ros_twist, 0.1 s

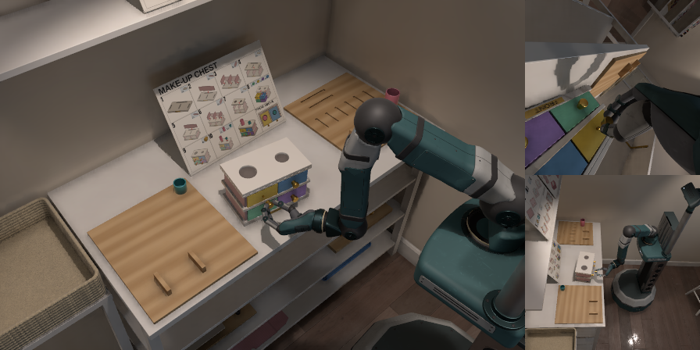R 557 221 882, 99 -15 -1, 14 96 -24, 11, tips 15 34 124, 24 60 126, 6 60 125. Base. Camera -69 894 1980, 48 -49 -73, -71 -70 0

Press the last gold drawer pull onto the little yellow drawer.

twist: {linear: {x: -0.006, y: -0.004, z: 0.006}, angular: {x: -0.01, y: -0.01, z: -0.03}}
gripper: {position: 0.000}
thumb: {thumb_x: 0.000, thumb_y: 0.000, thumb_z: 0.000}
index: {index_x: 0.000, index_y: 0.000, index_z: 0.000}
middle: {middle_x: 0.000, middle_y: 0.000, middle_z: 0.000}
cmd_vel: {linear: {x: 0.000, y: 0.000}, angular: {z: 0.00}}
